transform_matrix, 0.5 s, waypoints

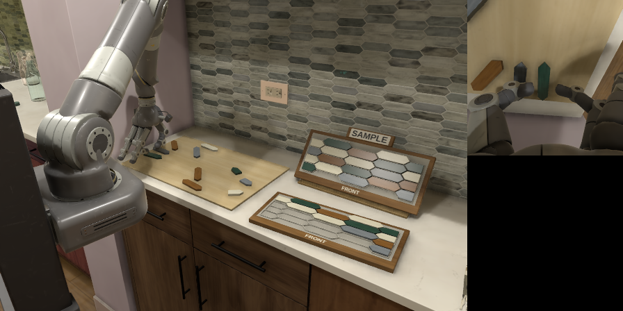R 426 435 35, -5 -2 -100, -94 -33 5, 37, tips 0 -32 158, 30 125 157, 0 29 160, -30 122 159. Base. Camera -142 -779 620, 56 71 -43, 78 -63 -3
matrix: 0.328 -0.943 -0.050 0.426 -0.945 -0.327 -0.024 0.435 0.007 0.055 -0.998 0.035; gripper: 0.037; thumb: 0.000 -0.032 0.158; index: 0.030 0.125 0.157; middle: 0.000 0.029 0.160; ring: -0.030 0.122 0.159
base: 0.000 0.000 0.000

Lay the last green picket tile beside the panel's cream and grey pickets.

matrix: 0.328 -0.943 -0.047 0.425 -0.945 -0.328 -0.017 0.439 0.000 0.050 -0.999 0.031; ring: -0.030 0.125 0.157
